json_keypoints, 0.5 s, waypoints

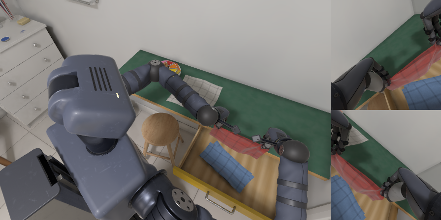R 551 -277 930, 3 9 -100, 91 42 7, 0, tips 16 36 125, 21 50 125, 4 50 126, -13 47 122, -27 49 109. L 495 -95 930, 8 -5 -100, -98 -17 -7, 0, tips 15 -38 124, 21 -51 126, 4 -50 125, -13 -47 122, -28 -49 109. Base. Camera 39 -277 1643, 38 47 -80, 74 -67 -5
{"right": {"points": [547.4, -287.2, 1049.7, 542.3, -281.1, 929.5, 560.4, -272.7, 930.8], "thumb": [15.7, 35.5, 124.9], "index": [21.2, 50.0, 125.4], "middle": [3.9, 49.5, 126.2], "ring": [-12.8, 47.4, 121.9], "little": [-27.1, 49.2, 108.9]}, "left": {"points": [486.3, -89.3, 1049.2, 485.5, -96.9, 929.1, 505.1, -93.5, 930.4], "thumb": [15.1, -37.6, 124.0], "index": [20.6, -51.4, 125.6], "middle": [4.2, -49.9, 125.3], "ring": [-12.8, -46.7, 122.1], "little": [-27.7, -48.9, 108.9]}, "base": [0.0, 0.0, 0.000]}

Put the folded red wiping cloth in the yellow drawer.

{"right": {"points": [548.8, -286.3, 1005.0, 543.8, -280.3, 884.8, 561.9, -271.9, 886.1], "thumb": [16.5, 50.0, 120.6], "index": [20.6, 44.2, 123.5], "middle": [4.3, 44.8, 124.0], "little": [-27.1, 49.1, 108.9]}, "left": {"points": [487.0, -89.2, 1004.1, 486.3, -96.7, 883.9, 506.0, -93.4, 885.3], "thumb": [16.1, -48.9, 120.1], "index": [20.3, -45.7, 123.4], "middle": [4.4, -47.4, 124.1], "little": [-27.7, -48.8, 108.9]}}
